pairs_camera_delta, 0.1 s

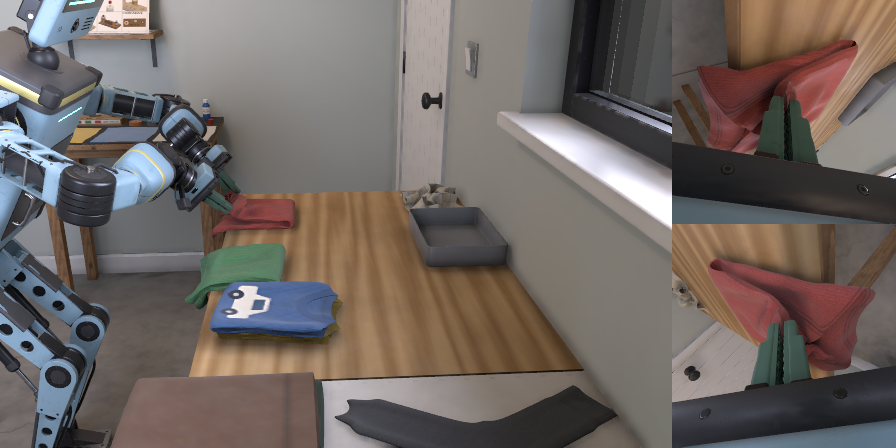R -274 -42 1625, 63 48 61, -72 66 23, 3. L -275 -88 1756, 67 74 -5, 72 -66 -21, 3. Base. Camera 602, 0 -93 -36

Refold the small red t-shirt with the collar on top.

R: position x=-8 y=+6 z=+2 rotation rx=-0.1 ry=+0.2 rz=-0.2 grip=-3 | L: position x=-6 y=+6 z=+1 rotation rx=+0.0 ry=+0.1 rz=-0.4 grip=-3
